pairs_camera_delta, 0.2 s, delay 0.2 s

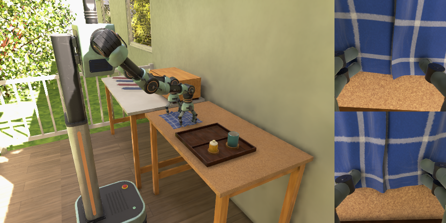R 139 72 1510, 2 92 39, 90 -19 40, 83, tips 0 -50 145, 12 49 147, -12 51 146. L 50 3 1679, 2 92 39, -90 19 -39, 83, tips 0 50 145, 12 -51 147, -12 -50 147. Base. Camera 677, -2 -92 -39

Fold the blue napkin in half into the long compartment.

R: position x=+0 y=-4 z=-2 rotation rx=-0.1 ry=+0.0 rz=+0.1 grip=-1 thumb thumb_x=+0 thumb_y=+0 thumb_z=+0 index index_x=+0 index_y=+0 index_z=+0 middle middle_x=+0 middle_y=-2 middle_z=+0 | L: position x=+1 y=-4 z=-2 rotation rx=-0.2 ry=-0.1 rz=+0.3 grip=+1 thumb thumb_x=+0 thumb_y=+0 thumb_z=+0 index index_x=+0 index_y=+2 index_z=+0 middle middle_x=+0 middle_y=-4 middle_z=+0 | base forward=+0 left=+0 turn_left=+0.0
